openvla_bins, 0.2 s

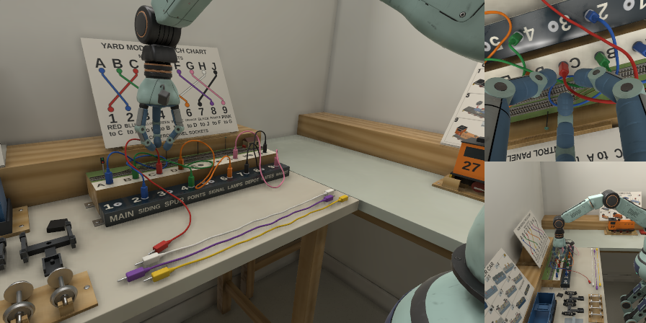R -197 -42 668, -8 95 29, -99 -11 10, 22, tips 0 -19 147, 16 9 147, -16 10 147. Base. Camera 326, 4 -94 -33

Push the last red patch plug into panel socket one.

138 127 103 106 121 143 40 128 128 128 128 128 128 128 128 128 128 128 128
